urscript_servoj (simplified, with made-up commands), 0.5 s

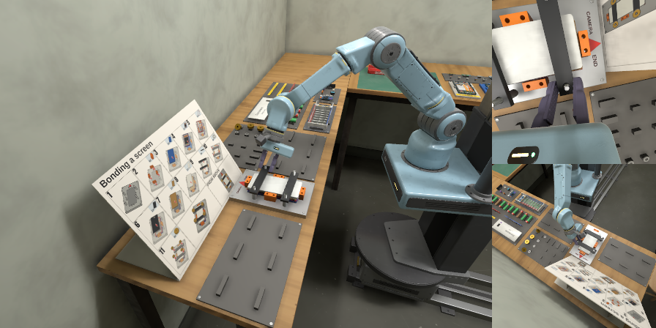R joints -20 43 -3 84 30 40 76, 669 271 56, 27 45 -85, 96 -19 21, 24. Torso joints 425. Base. Camera 582 1012 619, 15 -79 -60, -99 -17 -3
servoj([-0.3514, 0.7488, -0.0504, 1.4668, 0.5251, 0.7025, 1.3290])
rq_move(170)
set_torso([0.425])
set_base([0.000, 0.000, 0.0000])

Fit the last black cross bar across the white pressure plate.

servoj([-0.3455, 0.7548, -0.0419, 1.4726, 0.5367, 0.6880, 1.3204])
rq_move(134)
set_base([0.000, 0.000, -0.0001])
